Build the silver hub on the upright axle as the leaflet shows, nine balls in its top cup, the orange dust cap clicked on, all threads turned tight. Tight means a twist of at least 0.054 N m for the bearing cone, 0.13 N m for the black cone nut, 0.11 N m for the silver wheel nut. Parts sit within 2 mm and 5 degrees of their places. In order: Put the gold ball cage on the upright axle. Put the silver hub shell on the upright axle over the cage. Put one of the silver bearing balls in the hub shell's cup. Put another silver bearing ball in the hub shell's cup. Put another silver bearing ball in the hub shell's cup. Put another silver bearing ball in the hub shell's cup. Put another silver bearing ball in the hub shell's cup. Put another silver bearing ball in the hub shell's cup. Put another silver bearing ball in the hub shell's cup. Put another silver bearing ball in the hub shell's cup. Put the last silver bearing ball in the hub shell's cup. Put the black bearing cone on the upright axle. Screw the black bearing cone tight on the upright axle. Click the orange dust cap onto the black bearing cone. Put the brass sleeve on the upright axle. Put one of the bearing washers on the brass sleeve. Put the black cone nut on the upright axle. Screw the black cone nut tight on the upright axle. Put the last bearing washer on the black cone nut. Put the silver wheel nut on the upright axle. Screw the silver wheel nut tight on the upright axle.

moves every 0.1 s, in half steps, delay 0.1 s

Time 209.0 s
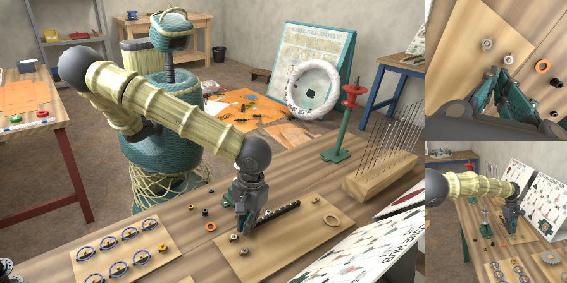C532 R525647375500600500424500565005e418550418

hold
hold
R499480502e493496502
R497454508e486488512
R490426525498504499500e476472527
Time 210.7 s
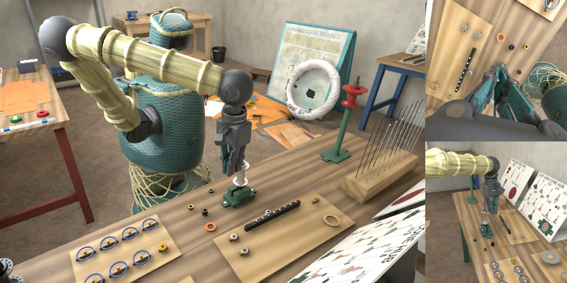C532 R515615398500600500433500574005e402535436

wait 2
R505504514
R511508529
R513508535
R511508534e507494508
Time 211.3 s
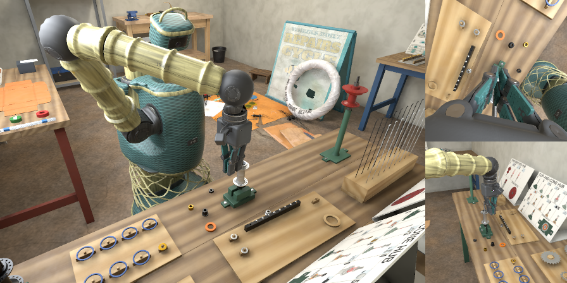C532 R516616401500600500433500574005e402534437

R508508526e505498504
R505504516e503500502
R504500508500500500500e502500501
R502502504
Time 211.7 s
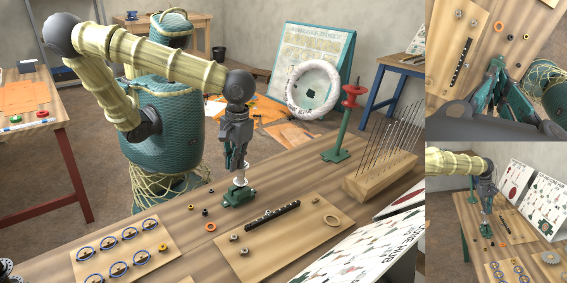C532 R517617407500600500433500574005e403533439

hold
hold
R500500500500500500507
hold
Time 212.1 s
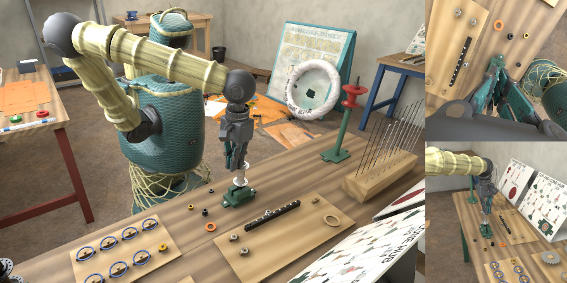C532 R518617407500600500433500574005e404533439

hold
hold
R498500499
R491496485
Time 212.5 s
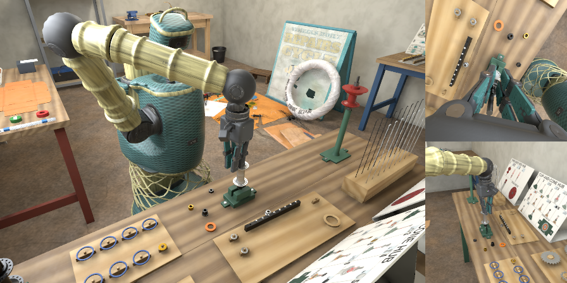C532 R517617407500600500433500574013e404533439

R487492467500496500500
R507496442500488500500e511520470
R532508426499482502500e537528455
R544534428499478502500e548534451
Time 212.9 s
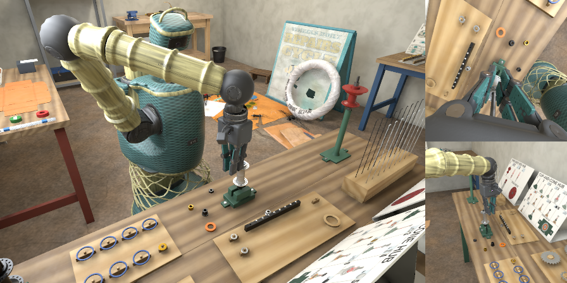C532 R516616402500600500431500572013e403536436

R538556438500476500500e545536452
R531572448498476499500e540540452
R530580452498478499500e536540454
R528582458498480499500e534542456
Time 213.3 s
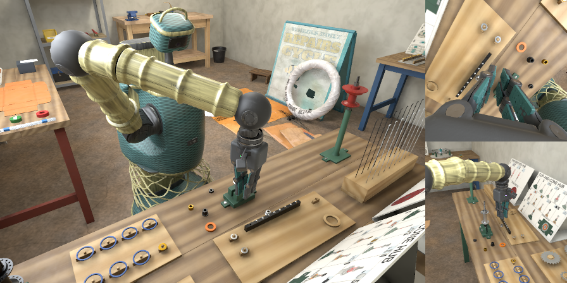C532 R525627386499600500419499558013e413543425

R525574464498480499500e531538463
R518556474498484499500e524530473
R512534484498490499500e514518483
R506514492
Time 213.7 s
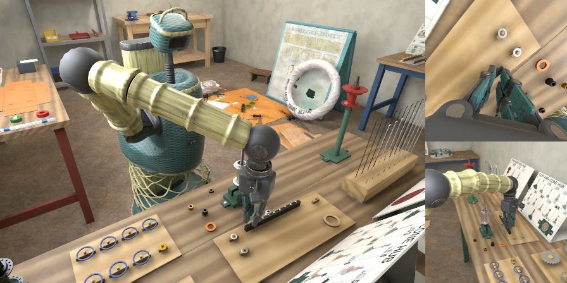C532 R529641379499600500412499547013e420551417

hold
hold
hold
hold
R502508501
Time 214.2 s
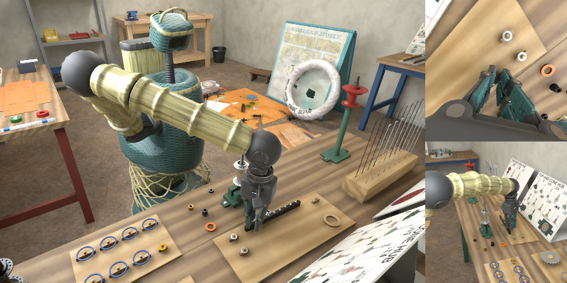C532 R530644377500600500411500545013e421552416

R503518500
R503516500
R500508500
hold
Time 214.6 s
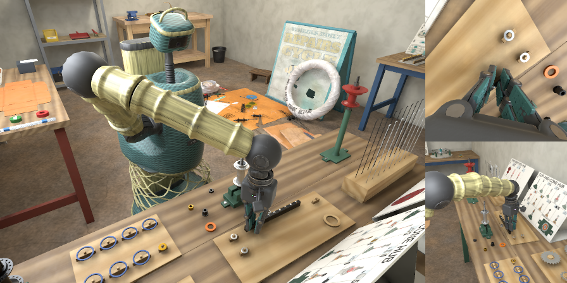C532 R531647377500600500411500545013e422553416

R500502500500500500494
hold
hold
R502500501
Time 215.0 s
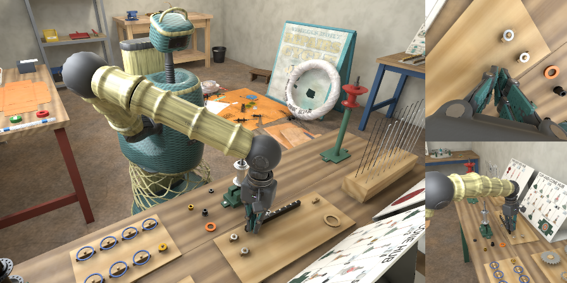C532 R531647377500600500411500545006e421553415

hold
R502500501500500500497
hold
hold
R500480503
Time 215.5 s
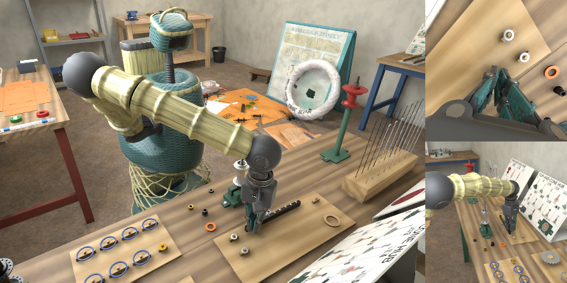C532 R531647377500600500411500545005e422553415

R499456504500498500500e490490510
R497426513500488500500e482486514
R493412522500478500500e475482516
R490408535499472502500e471478518
